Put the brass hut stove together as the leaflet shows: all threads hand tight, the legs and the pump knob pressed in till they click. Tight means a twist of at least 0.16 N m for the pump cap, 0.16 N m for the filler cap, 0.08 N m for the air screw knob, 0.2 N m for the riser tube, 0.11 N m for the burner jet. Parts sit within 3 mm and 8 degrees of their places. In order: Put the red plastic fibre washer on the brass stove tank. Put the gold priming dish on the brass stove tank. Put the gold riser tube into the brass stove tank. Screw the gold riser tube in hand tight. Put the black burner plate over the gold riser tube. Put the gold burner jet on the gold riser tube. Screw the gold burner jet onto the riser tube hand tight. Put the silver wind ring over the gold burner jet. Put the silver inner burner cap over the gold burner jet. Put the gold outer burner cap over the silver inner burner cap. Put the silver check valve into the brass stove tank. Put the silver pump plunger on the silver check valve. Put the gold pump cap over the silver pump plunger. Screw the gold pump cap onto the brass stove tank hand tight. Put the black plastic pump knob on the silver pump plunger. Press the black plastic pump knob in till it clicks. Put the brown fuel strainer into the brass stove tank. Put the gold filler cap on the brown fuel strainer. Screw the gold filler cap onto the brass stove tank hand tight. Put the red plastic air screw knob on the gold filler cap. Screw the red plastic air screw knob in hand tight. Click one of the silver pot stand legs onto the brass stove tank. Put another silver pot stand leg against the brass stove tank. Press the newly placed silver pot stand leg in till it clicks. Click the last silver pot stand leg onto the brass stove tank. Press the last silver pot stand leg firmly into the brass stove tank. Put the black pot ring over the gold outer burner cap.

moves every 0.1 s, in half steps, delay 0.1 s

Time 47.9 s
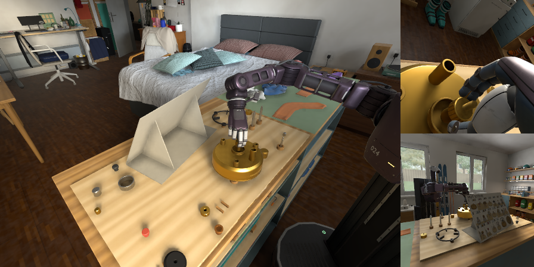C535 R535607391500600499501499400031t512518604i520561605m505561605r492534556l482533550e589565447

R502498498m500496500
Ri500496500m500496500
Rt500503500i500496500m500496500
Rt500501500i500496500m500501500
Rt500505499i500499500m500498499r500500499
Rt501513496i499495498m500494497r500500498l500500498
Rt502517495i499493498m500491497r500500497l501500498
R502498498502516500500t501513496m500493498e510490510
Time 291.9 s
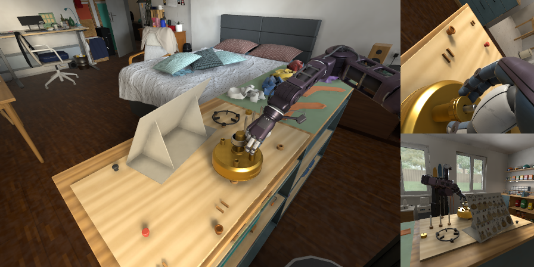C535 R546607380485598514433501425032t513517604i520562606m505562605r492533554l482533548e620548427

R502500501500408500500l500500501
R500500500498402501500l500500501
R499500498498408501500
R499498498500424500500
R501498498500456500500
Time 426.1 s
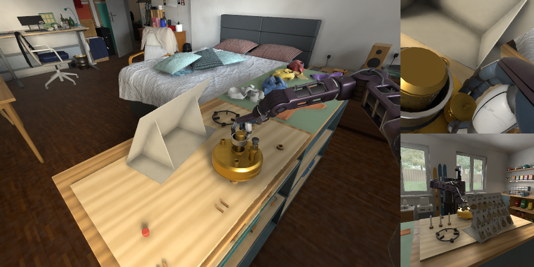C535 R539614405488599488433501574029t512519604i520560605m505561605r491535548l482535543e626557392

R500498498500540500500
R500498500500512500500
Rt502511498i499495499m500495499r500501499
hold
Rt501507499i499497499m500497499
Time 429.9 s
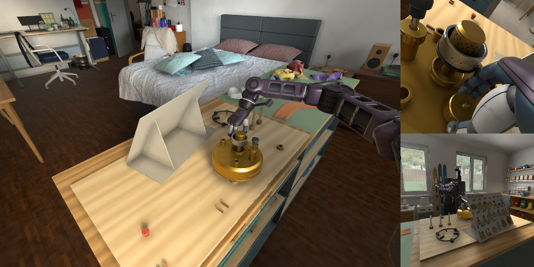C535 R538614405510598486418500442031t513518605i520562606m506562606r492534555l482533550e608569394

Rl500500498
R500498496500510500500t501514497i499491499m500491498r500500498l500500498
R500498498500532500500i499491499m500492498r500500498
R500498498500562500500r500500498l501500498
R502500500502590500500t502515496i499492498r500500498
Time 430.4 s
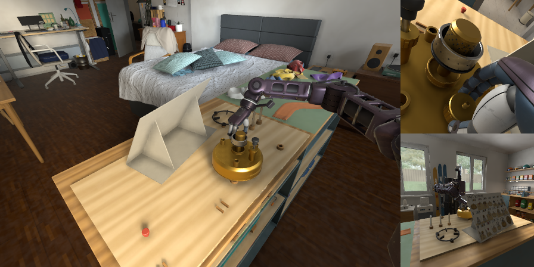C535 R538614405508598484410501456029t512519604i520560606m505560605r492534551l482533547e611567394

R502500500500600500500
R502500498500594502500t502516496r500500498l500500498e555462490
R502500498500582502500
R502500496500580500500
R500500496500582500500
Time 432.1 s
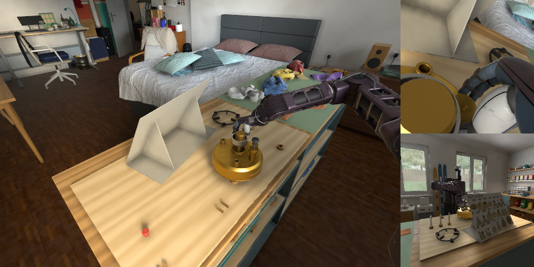C535 R538614405484598493460500592031t511517604i520560605m505560605r491536547l482535543e622560393

hold
hold
Rt501499500r500500501l500499501
Rr500499505l501498503
R500498498500482498500r500499504l501497504
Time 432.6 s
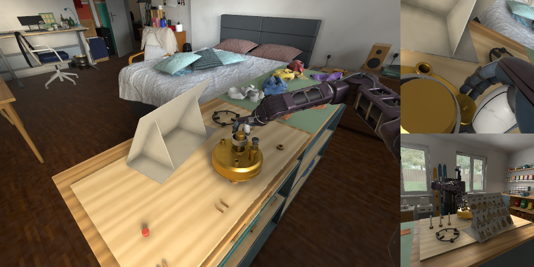C535 R538614405484598493460500592039t512513604i520565605m505565605r492535548l482535544e622560393

R498498498500460498500l500499504
R500500500500438500500r500501503l500500503
R500500500500424500500r500500504
R500500500500416500500
R496498500500418500500l500500501
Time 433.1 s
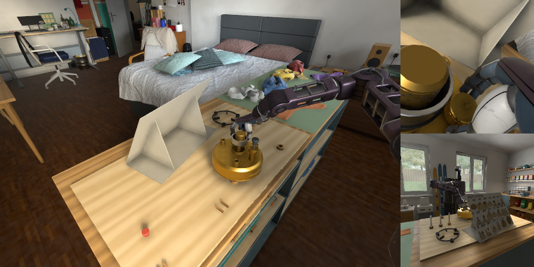C535 R539614405490599486422501562039t512513604i520565605m505565605r492534554l482533549e627556392

R496498502500422500500l500500501
R496498500500418502500
R496498498500410502500
R496498496500404500500
R496498494498406500500
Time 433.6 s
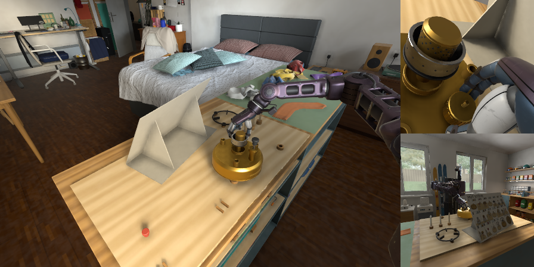C535 R538614406503599483401501489040t512513604i520565605m505565605r492534555l482533550e622560393

R496500494498416500500e424540505
R498500496500444500500
R500498496502476500500
hold
hold
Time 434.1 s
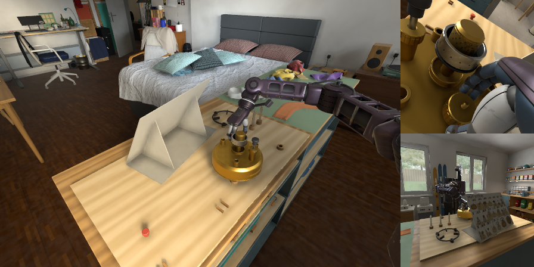C535 R538614405510598486418500442040t512513604i520565605m505565605r492534555l482533550e608568394

Rt501504500i500497500m500496500
Rt501505500i500495500m500495500
Rm500495500
Rt500504500i500495500m500496500
Rt500502500i499499500m500499500
Rt500508499i499497500m500497499r500500499l501500499
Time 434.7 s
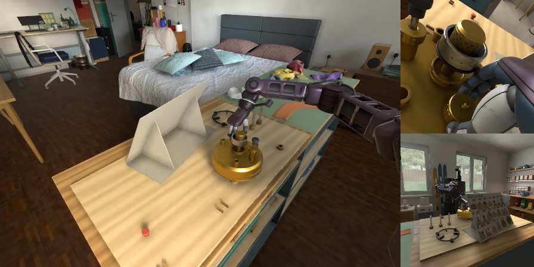C535 R538614405510599486418500442032t513517605i520561605m505561606r492534555l482533550e608568394

Rt501514497i499494499m500494498r500500497l501500498
Rt501515496m500493497
Rt501516496i499491498m500491497l500500498
R500498498500514500500r500500498l500500498
R502498498500534500500m500492498r500500498
R502498498500556500500r500500498l501501498
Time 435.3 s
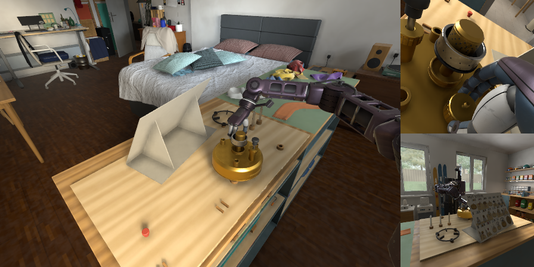C535 R538614405509598485414500448029t512518604i520560605m505560605r492534552l482533547e609568394

R504498500500576500500
R504498500500586500500t502515497r500500498l500500498
R504500498502586500500
R502500498500578500500
R502498498500566502500r500501498l500501499
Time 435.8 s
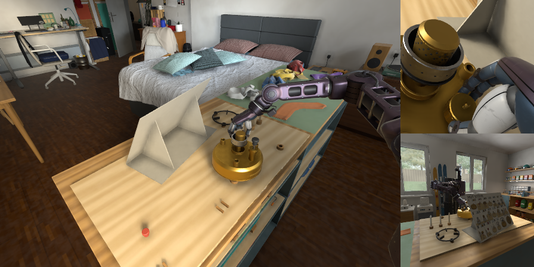C535 R538614405498599483401501516029t512519604i520560605m505560605r492533549l482533544e624559393

R502498498500542502500
R500498498500518500500
hold
Rt504515496r499501499l500501499
Rt503513497i499493498m500493498r500501500
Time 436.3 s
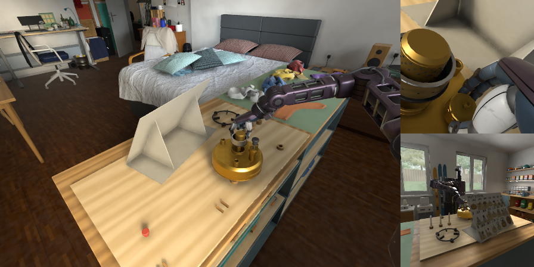C535 R538614405493599484408500540029t511519604i520560605m505560605r492534548l482534543e627556392

Rt501505499i500497499m500497499l500500501
Rt499499500i500501500m500501500r500499500l500499501
Rt499497500i500503500m500503500r500499500
Rt500496500i500505500m500505500
Rt500495500i499505500m500505500r500500503l500500501
Rt501497500i499503500m500503500l501498503
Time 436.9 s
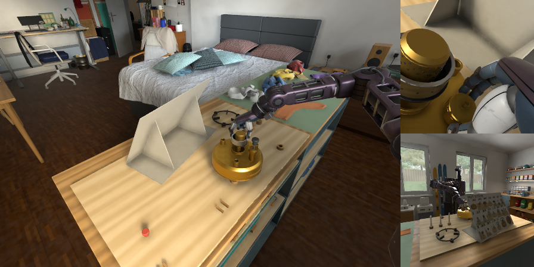C535 R538614405493599484408500540037t511515604i521564605m505564605r492534548l481534543e627556392

Rr500500506l501499504
R500500498500498500500t501500500l500500503
R500500498500474500500l500500502
R498500498500444500500i500499500r500500502
R496500498500428500500l500500501
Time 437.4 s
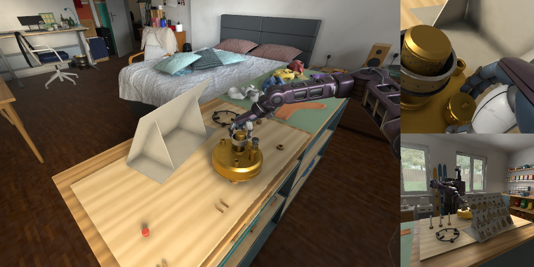C535 R539614405496599483404500528041t512513604i520566605m505566605r492534554l482533548e627556392

R496500498500424500500l500500501
R496498496500422500500l500500501
R496498496500422500500
R498500496500446500500l501500501
R500500496
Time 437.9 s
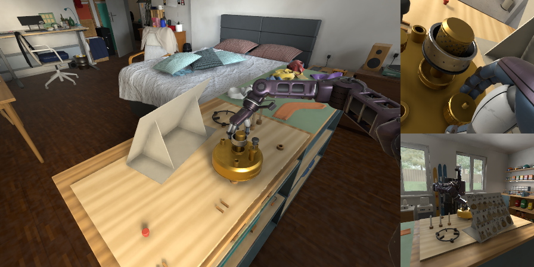C535 R538614405507598484408500461040t512513604i520565605m505566605r492534555l482533549e616565394

R502498498502496500500
hold
Rt500504500i500496500m500496500
Rt500505500i500495500m500495500
Rt500505500i500495500m500495500
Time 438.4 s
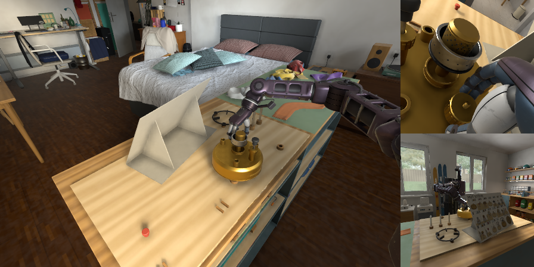C535 R538614405508598484410500457037t513514604i520563605m505564605r492534555l483533550e613566394

Rt500504500i500498500m500495500
Rt500499500i500499500m500499500
Rt501510498i499494499m500495498
Rt502522494i499489497m500490496r500500498l500500498
Rt503528491i499486496m499487495
R500498498500502500500t502521494i499489497m499489496r500500497
R500498498500518500500t502522493i498488497m500488496l500500498
R500498498500542500500r500500498
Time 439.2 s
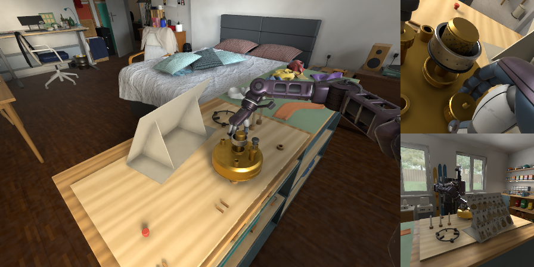C535 R538614405508598484410500457028t512519604i520560605m505560605r492534553l482533548e613566394

R502498498500566500500t504525492i498486497m500487496r500500498l501500498
R502500500502584500500t505528490i498485496m499486495r500500498l501501498
R502500500502588500500t507531488i498484495m498484494r500500498e549466490
R502498500500586502500t509531488r500500498l500500498
R500498502500566504500t511530489r499501498l500500498
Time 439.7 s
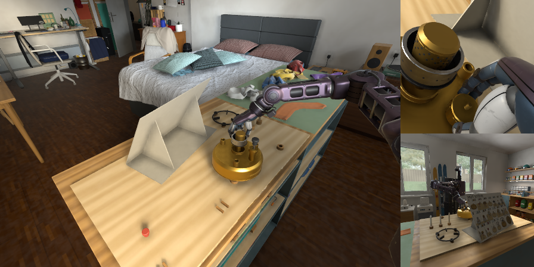C535 R538614404497599483403501523027t506520603i521558605m506561605r492534550l483534545e625558392

R500498504500536502500t513528490i497487496
Rt514526491m500485494l500501499
Rt515523493i497489497m500486495r500501499
Rt515521494i497490498m500488496
Rt508512498i498494499m500493498
Rt499501500i500499500m500499500r500499500
Rt498499500i500501500m500502500
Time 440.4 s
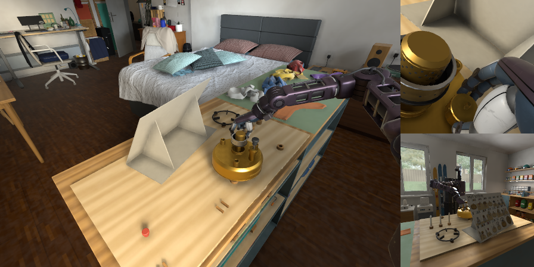C535 R538614405492598484410500544027t508519604i522559605m505560605r492535547l482535543e627556392

Rt499497499i500504499m500504500
Rt501492500i499508500m500508500r500500502l500500501
Rt504492500i499508500m500505500r500500505l500499503
Rt505496501i499504500m500502500
Ri499500500r500500502l500499504
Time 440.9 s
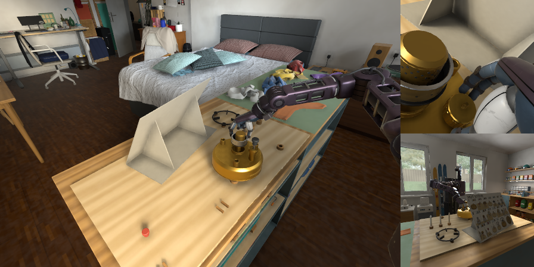C535 R538614405492598484410500544042t507512604i521566605m505567605r492534550l482534544e627556392

R500488496t503501500r500500502l500499503
R500466498t502501500l500499503
R488438495r500500502
R463414491500498500500m501500500r500500502
R434410481500494500500l501500501
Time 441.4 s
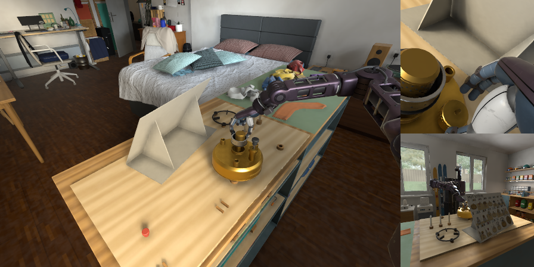C535 R538607405492599485410500544043t512511604i520567605m505567605r492534554l482532549e628555391

R406424471500490500500
R387442460500488500500
R380458448500486500500e362544500
R381470436500486500500e371510489
R385480428502484500500e380488480
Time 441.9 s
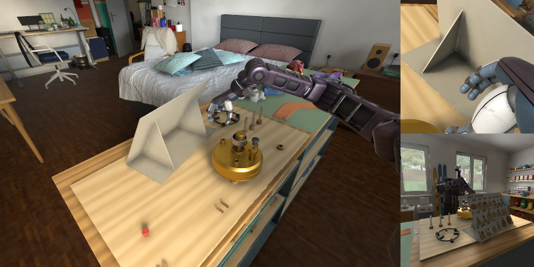C535 R516590399493598483407500537042t512512604i520567605m506567605r492534555l483532550e601568394

R390490422502484500500e394478473
R396500415502484502500e406480469
R401508407500484502500e409492460
R411516400500486502500e411502454
R418524393500486502500
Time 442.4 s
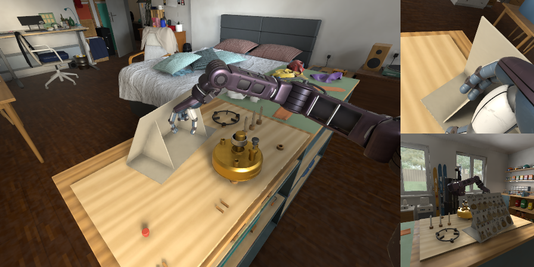C535 R484587376497598483402501522042t512512604i520567605m506567605r492534555l483532550e572564386

R428534387500484502500
R438544388500484502500
R448554387500486502500
R458564387500486502500
R470576392500488502500
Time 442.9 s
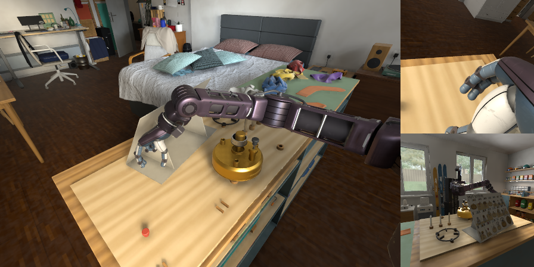C535 R465597348499598483400501508042t512512604i520567605m506567605r492534555l483532550e552568372

R481588407500490500500
R491598426500492500500
R496596450
R500576476
R501550492
